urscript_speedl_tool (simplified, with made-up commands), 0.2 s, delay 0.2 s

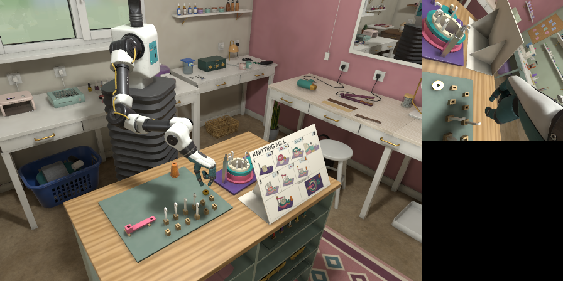R -5 714 895, 3 96 -28, 100 -1 5, 5, tips 15 32 125, 15 62 126, 6 44 74, -10 40 66, -21 39 60. Base. Camera 1672, 1 51 86, 100 -2 0

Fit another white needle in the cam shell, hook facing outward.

speedl(in_tool([-0.028, -0.067, 0.039, -0.28, -0.21, -0.82]), a=5)
rq_move(242)
set_thumb([0.000, 0.000, 0.000])
set_index([0.000, 0.000, 0.000])
set_middle([0.000, 0.000, 0.000])
set_ring([0.000, 0.000, 0.000])
set_little([0.000, 0.000, 0.000])
set_base([0.000, 0.000, 0.00])
